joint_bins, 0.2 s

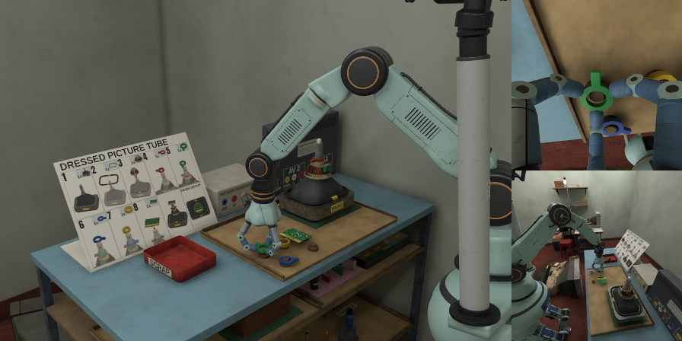R joints -22 37 96 -5 39 157, 468 199 26, -1 -1 -100, -66 -75 1, 33, tips 0 -25 132, 21 12 132, -21 12 132. Torso joints 263. Base. Camera -415 1086 722, 67 -65 -35, -70 -72 0

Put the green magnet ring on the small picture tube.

134 113 136 129 127 107 34 128 128 128 128 128 128 128 128 128 128 128 128 128
